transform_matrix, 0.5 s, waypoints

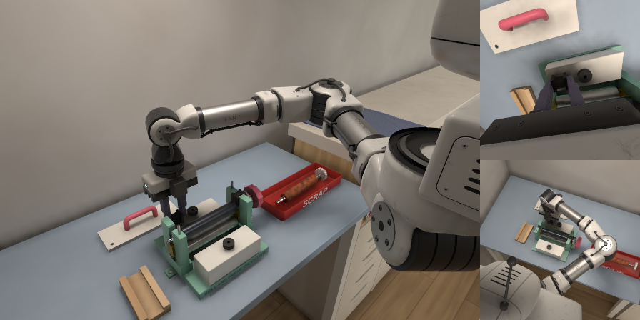R 693 117 92, 0 1 -100, -2 -100 -1, 28. Base. Camera 182 360 555, 65 -57 -50, -66 -75 0
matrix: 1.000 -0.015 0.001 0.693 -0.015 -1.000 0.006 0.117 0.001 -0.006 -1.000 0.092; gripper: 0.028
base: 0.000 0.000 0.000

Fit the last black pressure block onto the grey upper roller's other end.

matrix: 1.000 -0.015 0.001 0.674 -0.015 -1.000 0.005 0.127 0.001 -0.005 -1.000 0.161; gripper: 0.000
